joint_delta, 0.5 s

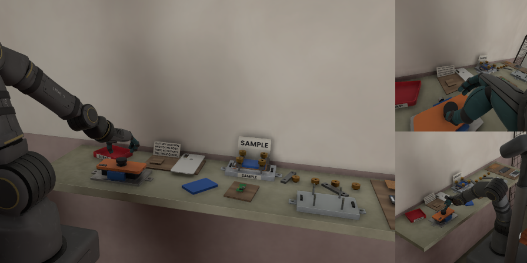R joints 87 -22 86 137 5 -3 70, 491 -11 97, 50 28 -82, 55 -83 5, 48, tips 13 9 105, 18 69 105, 4 71 105. Torso joints 537. Base. Camera -526 -501 512, 93 23 -30, 24 -97 2

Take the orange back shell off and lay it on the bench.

R604487614495512465509489t500505500i500496500m500497500 B500500500
